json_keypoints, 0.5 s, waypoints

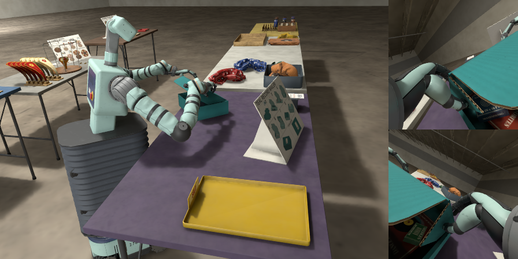R 566 -124 145, 32 50 -81, 86 21 47, 28, tips 11 19 104, 17 59 106, 3 60 105. L 567 123 143, 32 -50 -81, -86 21 -47, 58, tips 13 -4 104, 18 -75 106, 4 -74 105. Base. Camera -165 -1576 698, 36 83 -43, 90 -42 -6
{"right": {"points": [527.6, -184.1, 241.4, 545.3, -129.3, 133.3, 586.7, -118.9, 156.2], "thumb": [10.9, 18.6, 104.4], "index": [17.5, 59.5, 105.5], "middle": [3.4, 59.8, 105.5]}, "left": {"points": [528.9, 182.7, 240.0, 534.0, 131.5, 124.8, 600.9, 114.9, 161.6], "thumb": [12.9, -3.6, 104.1], "index": [17.6, -74.7, 105.6], "middle": [3.5, -74.1, 105.4]}, "base": [0.0, 0.0, 0.000]}

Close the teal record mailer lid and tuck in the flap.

{"right": {"points": [509.7, -188.4, 288.9, 524.0, -152.7, 172.7, 567.5, -143.0, 191.1], "thumb": [12.6, 17.4, 104.4], "index": [17.3, 61.3, 105.5], "middle": [3.4, 60.7, 105.3]}, "left": {"points": [529.4, 182.2, 240.1, 536.8, 130.3, 126.1, 599.3, 115.0, 160.6], "thumb": [14.8, -8.0, 105.1], "index": [17.6, -75.4, 105.6], "middle": [3.6, -74.3, 105.4]}, "base": [0.1, 0.1, 0.000]}
